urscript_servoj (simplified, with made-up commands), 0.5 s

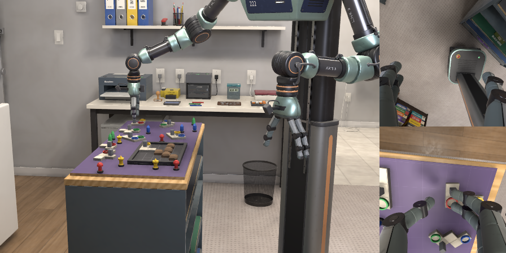R joints -4 51 56 54 -66 92, 313 -662 68, -3 -7 -100, -48 -87 7, 26, tips 0 -22 146, 12 21 147, -12 21 147. L joints -21 19 119 18 -96 99, 302 299 128, 0 0 -100, 0 -100 0, 126, tips 0 75 145, 12 -74 147, -12 -74 147. Torso joints 945. Base. Camera 1210 1248 464, -52 -83 -21, -85 53 1
right: servoj([-0.0722, 0.8934, 0.9739, 0.9384, -1.1446, 1.6092])
right: rq_move(203)
right: set_thumb([0.000, -0.022, 0.146])
right: set_index([0.012, 0.021, 0.147])
right: set_middle([-0.012, 0.021, 0.147])
left: servoj([-0.3731, 0.3305, 2.0795, 0.3089, -1.6827, 1.7308])
left: rq_move(0)
left: set_thumb([0.000, 0.075, 0.145])
left: set_index([0.012, -0.074, 0.147])
left: set_middle([-0.012, -0.074, 0.147])
set_torso([0.945])
set_base([0.000, 0.000, 0.0000])

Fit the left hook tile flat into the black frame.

right: servoj([-0.0076, 0.8875, 0.8493, 0.9321, -1.1316, 1.5891])
right: set_index([0.012, 0.022, 0.147])
left: servoj([-0.3728, 0.3290, 2.0796, 0.3070, -1.6836, 1.7300])
set_base([0.000, 0.000, 0.0003])
